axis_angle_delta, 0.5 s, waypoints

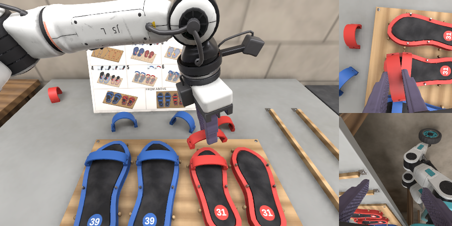R 210 -549 102, 7 61 -79, -99 11 0, 103. L 429 1 140, 12 -22 -97, -87 -49 0, 25. Base. Camera 151 22 437, 72 20 -66, 26 -96 0

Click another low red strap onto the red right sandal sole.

right position: 0.0 0.0 0.0; rotation: 0.95 -0.26 -0.17 0.1
left position: -1.2 -12.2 -4.1; rotation: -0.03 -0.02 -1.00 12.5; gripper: 0.0
base: 0.0 0.0 0.0
